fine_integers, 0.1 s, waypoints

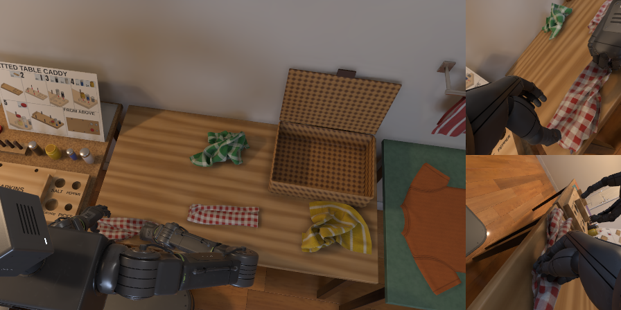R 278 -94 14, 25 0 -97, -1 100 0, 0, tips 12 41 104, 19 42 106, 2 40 106, -10 38 102, -23 40 92. L 276 72 101, 0 0 -100, -96 27 -1, 49, tips 13 -9 104, 17 -70 105, 3 -70 106, -10 -70 102, -23 -72 92. Base. Camera -51 -435 1420, 45 6 -89, 15 -99 1
27751,-9425,1388,-68,28872,50,0,1194,4085,10416,1860,4233,10561,198,4012,10598,-1042,3847,10229,-2329,3959,9197,27599,7152,10091,-18992,25008,-89,4881,1284,-876,10443,1740,-7030,10505,307,-7004,10570,-1036,-7034,10208,-2291,-7170,9151,0,0,0

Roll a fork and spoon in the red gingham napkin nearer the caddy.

27721,-9536,2908,-10,28875,68,1,1591,6633,9131,1605,2620,9814,430,3111,10102,-1042,3844,10230,-2320,3955,9197,27582,7088,10118,-18912,24914,-165,4896,1280,-788,10464,1716,-6984,10507,311,-6960,10554,-1049,-7023,10190,-2272,-7163,9182,-6,-12,0
